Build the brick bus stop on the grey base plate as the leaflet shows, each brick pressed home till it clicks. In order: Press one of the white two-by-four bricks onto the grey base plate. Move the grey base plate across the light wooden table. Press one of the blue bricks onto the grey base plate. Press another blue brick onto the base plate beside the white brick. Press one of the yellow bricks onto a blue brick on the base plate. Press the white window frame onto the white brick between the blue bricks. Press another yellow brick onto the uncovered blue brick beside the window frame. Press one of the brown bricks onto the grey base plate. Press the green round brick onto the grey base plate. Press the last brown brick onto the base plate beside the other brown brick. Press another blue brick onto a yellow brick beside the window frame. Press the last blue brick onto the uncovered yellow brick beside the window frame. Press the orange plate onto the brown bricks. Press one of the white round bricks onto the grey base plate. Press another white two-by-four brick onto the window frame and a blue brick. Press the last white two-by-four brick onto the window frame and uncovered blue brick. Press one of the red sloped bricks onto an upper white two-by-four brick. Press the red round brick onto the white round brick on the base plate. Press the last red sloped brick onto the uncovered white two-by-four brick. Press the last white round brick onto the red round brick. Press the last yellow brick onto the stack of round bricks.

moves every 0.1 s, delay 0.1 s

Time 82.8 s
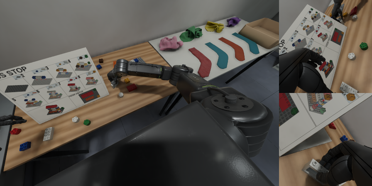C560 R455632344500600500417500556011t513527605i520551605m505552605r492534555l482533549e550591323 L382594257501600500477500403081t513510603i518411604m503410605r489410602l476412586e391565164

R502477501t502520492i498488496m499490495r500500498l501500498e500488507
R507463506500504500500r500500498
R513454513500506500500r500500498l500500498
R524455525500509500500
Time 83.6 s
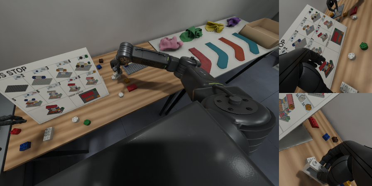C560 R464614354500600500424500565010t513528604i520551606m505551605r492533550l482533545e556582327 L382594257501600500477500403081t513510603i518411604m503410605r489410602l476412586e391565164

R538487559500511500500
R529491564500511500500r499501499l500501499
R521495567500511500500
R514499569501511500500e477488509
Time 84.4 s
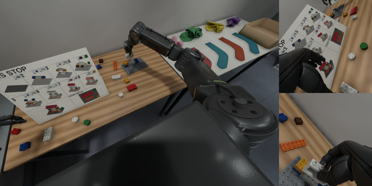C560 R480611394500600499442501581010t513528604i520550606m505551605r491534548l482535543e553574330 L382594257500600500477500403081t513510603i518411604m503410605r489410602l476412586e390565164

R502533513502505499500
R501523504
hold
hold
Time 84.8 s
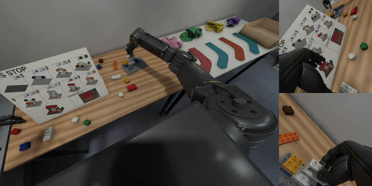C560 R481620401500600499447501585010t513528604i520550605m505551605r491535547l482535543e548577329 L382594256500600500477500403081t513510603i518411604m503410605r489410602l476412586e391566164

hold
hold
R501500500
hold
hold
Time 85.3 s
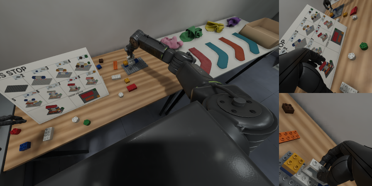C560 R481622401501600500448500585010t513528604i520550605m505551605r491535547l482535543e547578329 L382594256501600500477500403081t513510603i518411604m503410605r489410602l476412586e391566164

R499502498501502503500
R498503497501503505500
R498504497501503505500
R499503498501502503500
R499502499
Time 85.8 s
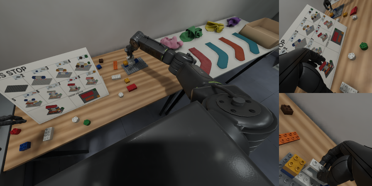C560 R480623401497600501450498586010t513528604i520550605m505551605r491535547l482535543e548579329 L382594256501600500477500403081t513510603i518411604m503410605r489410602l476412586e391566164

R500502499
R500502499
R501502499t503520493r500501500
R501502499
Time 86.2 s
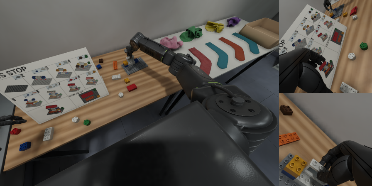C560 R479624400496600502450497587010t513528604i520550605m505551605r491535547l482535543e548579328 L382594256501600500477500403081t513510603i518411604m503410605r489410602l476412586e391566164

R501503499
hold
hold
hold
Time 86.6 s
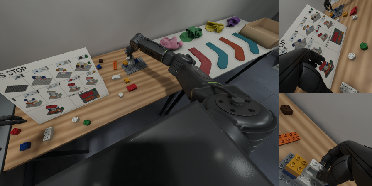C560 R479625401496600502450496587010t513527605i520550605m505551605r492536547l482535543e548580328 L382594257500600500477500403081t513510603i518411604m503410605r489410602l476412586e390566164

hold
R501503499
hold
hold
R501501500t502511497i499494498m500496498
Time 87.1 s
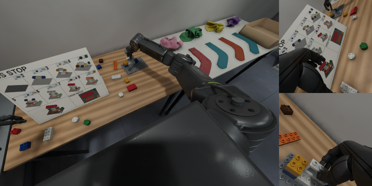C560 R479625401496600502450496587010t513527605i520550605m505551605r492536547l482535543e548580329 L382594257501600500477500403081t513510603i518411604m503410605r489410602l476412586e390566164

R501499500t501500500i500499500m500499500
Rt500499500i500501500m500501500
R501498499t500499500i500502500m500502500
R501493499499500499500t500499500i500503500m500503500
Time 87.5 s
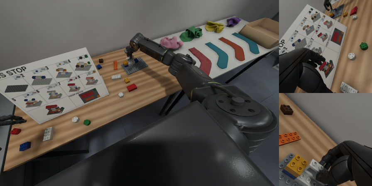C560 R479625401496600502450497587013t513525605i520551606m505551605r492536547l482535543e548580328 L382594257501600500477500403081t513510603i518411604m503410605r489410602l476412586e390565164

R501486499499500498500t500498500i500503500m500503500
R501481499499500497500t500496499i500505500m500504500r500500501l500498502
R501481499499500497500r500498505l500499502
R503486496t500498500r500499504l501498505
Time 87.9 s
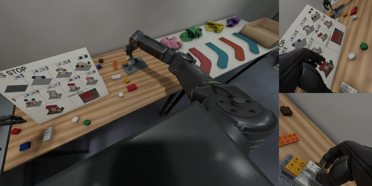C560 R479621400498600501450499587020t513522605i520556606m505556605r492536548l482534544e548578329 L382594256500600500477500403081t513510603i518411604m503410605r489410602l476412586e390566164

R506493492l500500503
R508497489r500500502l500500502
R508500489l500500501
R506504492r500500502l500500501
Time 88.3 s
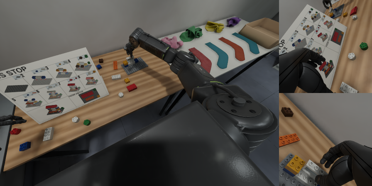C560 R481618398500600500450500587023t513521605i520557606m505557605r492535552l482534547e550577329 L382594256501600500477500403081t513510603i518411604m503410605r489410602l476412586e391566164

R504509495l500500501
R502512498r500500502l500500501
R502513499
R501512499l501500501
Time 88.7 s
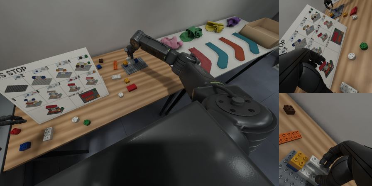C560 R482621397500600500450500587023t513521605i520557606m505557605r492534554l481533549e552579328 L382594257501600500477500403081t513510603i518411604m503410605r489410602l476412586e391566164

R501512499r500499501
R501512500
R501509500499500499500m500501501l500499501
R501502499
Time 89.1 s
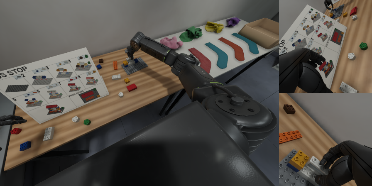C560 R482622398499600501450498587021t513521605i519554604m505556604r492534555l482533550e551580329 L381594257501600500477500403081t513510603i518411604m503410605r489410602l476412586e390566165

R502494499i501505502e501493503
R501485499m500502502
R501479499i502505501
R501480499i501500500m501500500
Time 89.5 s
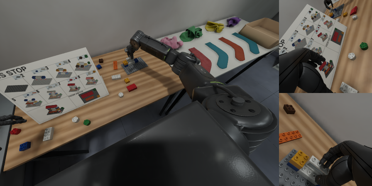C560 R482620397500600500450500587024t513521605i520558606m505558606r492533556l482532550e552578328 L382594257501600500477500403081t513510603i518411604m503410605r489410602l476412586e390565164

Ri500498499m500499499
R501494499
hold
hold
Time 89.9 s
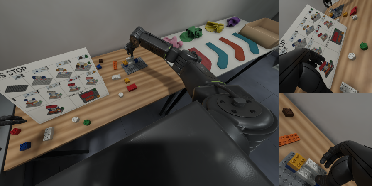C560 R482616397500600500450500587023t513521605i520557605m505557605r492533556l482532550e552576329 L382594257500600500477500403081t513510603i518411604m503410605r489410602l476412586e390566164

hold
R500508500
R500517501
R500522501
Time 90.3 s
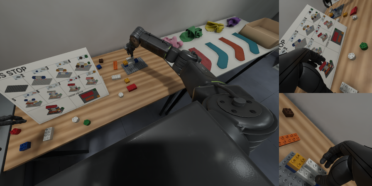C560 R482616397500600500450500587023t513521605i520557605m505557605r492533556l482532550e552576329 L382594256500600500477500403081t513510603i518411604m503410605r489410602l476412586e390566164

R501521500
R501517499
R501513499
R501513499
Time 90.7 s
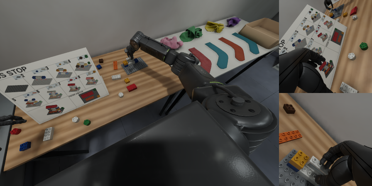C560 R481622397500600500450500587022t513521605i520557605m505556604r492533556l482532550e551579329 L382594257500600500477500403081t513510603i518411604m503410605r489410602l476412586e390566164

R502511499m500502502
R502503499m501503502
R502493499i500502501
R502484499m501504503
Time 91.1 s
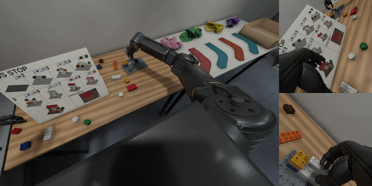C560 R481622398499600501450499587022t513521605i520556605m505555604r492533556l482532550e551579329 L381594257501600500477500403081t513510603i518411604m503410605r489410602l476412586e390565165

R501477499i499501501
R501479499m500501500
R501486498i500499500m500499499
hold
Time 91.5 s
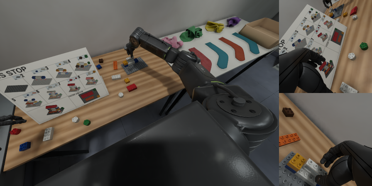C560 R481617397500600500450500587024t513521605i519558606m506558606r492533556l482532550e552577329 L382594256500600500477500403081t513510603i518411604m503410605r489410602l476412586e390566164

hold
hold
hold
R501508499
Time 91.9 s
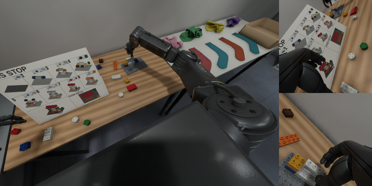C560 R481616397500600500450500587023t513521605i520557606m506558606r492533556l482532550e552577329 L382594256501600500477500403081t513510603i518411604m503410605r489410602l476412586e391566164

R501517500
R501523500
R501523500
R501519499
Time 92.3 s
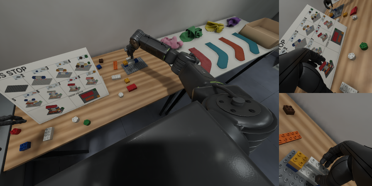C560 R482620397500600500450500587023t513521605i520557606m506558606r492533556l482532550e551578329 L382594257501600500477500403081t513510603i518411604m503410605r489410602l476412586e390566164

R501517499
Rm499501501
R502514499
R502505499i500502501
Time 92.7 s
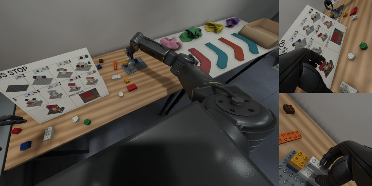C560 R481623399499600502450498587022t513521605i519555605m505555603r492533556l482532550e550580329 L381594257501600500477501403081t513510603i518411604m503410605r489410602l476412586e390566165

R503493499m500503503
R503484499i501503501
R502477499m500503503e503487505
R501478498m500501501
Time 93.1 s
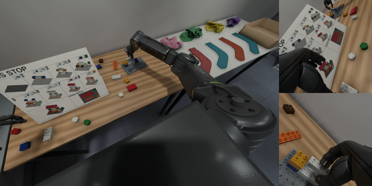C560 R482620397500600500450500587024t513521605i520558606m505558606r492533556l482532550e551579328 L382594257501600500477500403081t513510603i518411604m503410605r489410602l476412586e390565164

Ri500499500m500499499
hold
hold
hold
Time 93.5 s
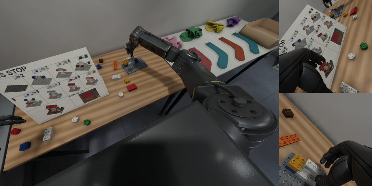C560 R482616397500600500450500587023t513521605i520557606m505557606r492533556l482532550e552576330 L382594257500600500477500403081t513510603i518411604m503410605r489410602l476412586e390566164

hold
R502506498
R503512497
R503515497
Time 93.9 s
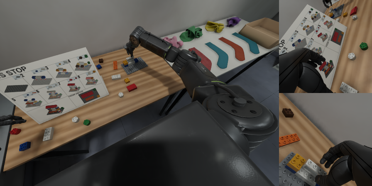C560 R482617397500600500450500587023t513521605i520557606m505557605r492533556l482532550e552576329 L382594256500600500477500403081t513510603i518411604m503410605r489410602l476412586e390565164

R502513498
R501510499
R501507500
R500505501
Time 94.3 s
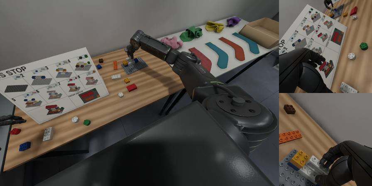C560 R482621396500600500450500587023t513521605i520557606m505557605r492533556l482532550e552578329 L382594256501600500477500403081t513510603i518411604m503410605r489410602l476412586e390565164

R500504502
hold
R500503501
Ri500502500
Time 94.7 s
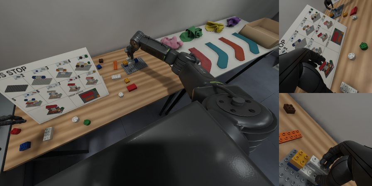C560 R482622397500600500450500587022t513521605i520555605m505557605r492533556l482532550e552578329 L382594257500600500477500403081t513510603i518411604m503410605r489410602l476412586e390566164

hold
hold
R501504500i500504501m501502501
R500505501
R500506502i500505501
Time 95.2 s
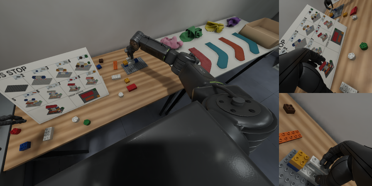C560 R481622398500600500450499587022t513521605i520555605m505556605r492533556l482532550e551578329 L382594257501600500477500403081t513510603i518411604m503410605r489410602l476412586e390565164

R499507503
Rm500502501
Rm500502501
Ri501506502
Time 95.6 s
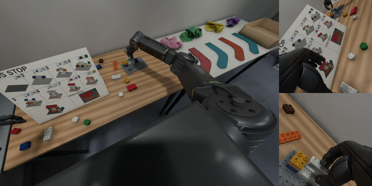C560 R481622399499600501450499587022t513521605i519555604m505556604r492533556l482532550e550578329 L381594257500600500477500403081t513510603i518411604m503410605r489410602l476412586e390565165

hold
Rm500504502
Ri501507502
hold
R502502499i501507502
R503498498i501507502
R503493498
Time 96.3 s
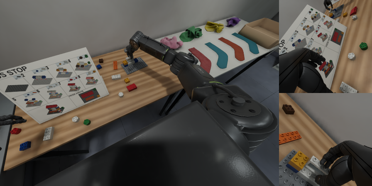C560 R481622399499600501450499587023t513521605i520556605m505557605r492533556l482532550e550578330 L381594257501600500477500403081t513510603i518411604m503410605r489410602l476412586e390565165

R503488498
R502482498i501502500m500499500
R501480498i500497499m500498499
R501485498i499495499
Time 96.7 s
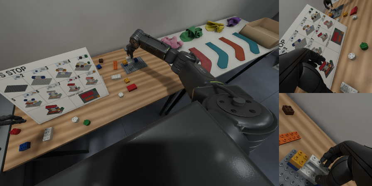C560 R481619398500600500450500587027t513521605i521562607m505559606r492533556l482532550e551577329 L382594256501600500477500403081t513510603i518411604m503410605r489410602l476412586e390565164

R501491499i499496499
Rm500499500
hold
hold
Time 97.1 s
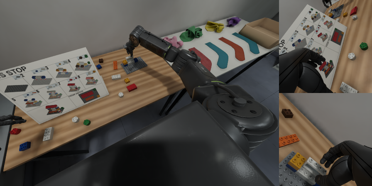C560 R481615398500600500450500587024t513521605i520558606m505558605r492533556l482532550e551576329 L382594257501600500477500403081t513510603i518411604m503410605r489410602l476412586e390565164

R500501490t500498500i500502500m500502500
R498503479t500493500i500508500m500508500
R497505464t500490500i500510500m500510500
R495507452500499500500
